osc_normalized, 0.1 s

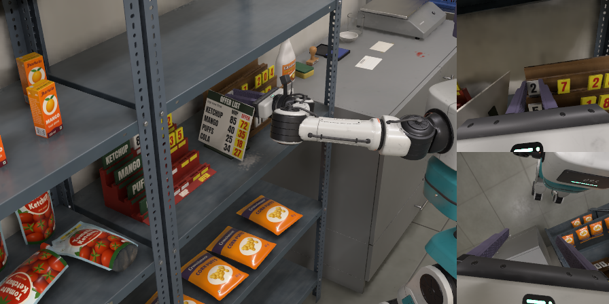R 334 -165 346, 0 0 -100, 0 100 0, 128. L 636 493 128, 83 55 -9, 55 -83 0, 31. Base. Camera -1036 1142 1040, 79 -30 -53, -37 -93 -3

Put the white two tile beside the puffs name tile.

[0.000, 0.000, 0.000, 0.000, 0.000, 0.000, -1.00, -0.026, -0.017, 0.045, 0.000, 0.000, 0.000, 0.69, 0.000, 0.000, 0.000]
